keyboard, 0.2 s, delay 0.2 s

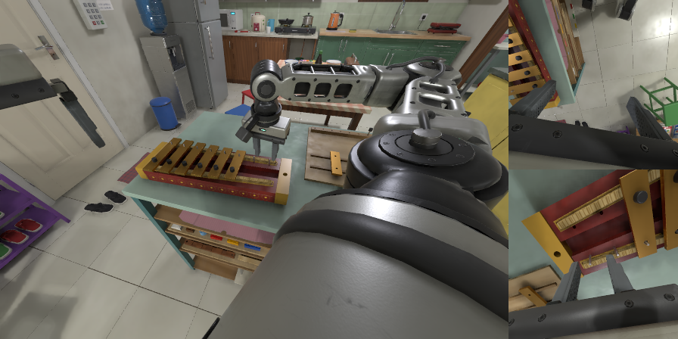R 34 319 392, 5 99 14, -92 -1 40, 40. L -287 154 180, 0 100 0, -63 0 -77, 110. Base. Head -51 44. Camera 429, 0 70 71, 100 0 0

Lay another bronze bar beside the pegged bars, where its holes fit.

R> d44 f3 w11 k3 q2 j1
